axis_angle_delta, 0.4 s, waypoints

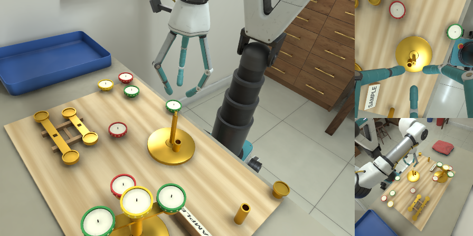R 457 -21 219, 0 -1 -100, -91 41 0, 36, tips 0 -25 199, 21 12 199, -21 12 200. Base. Camera 876 246 572, -63 -39 -67, -61 79 11

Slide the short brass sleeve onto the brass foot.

position: 1.1 2.7 -3.9; rotation: -0.25 0.05 -0.97 17.1; gripper: 3.6; thumb: 0.0 0.0 0.0; index: 0.0 0.0 0.0; middle: 0.0 0.0 0.0
base: 0.0 0.0 0.0
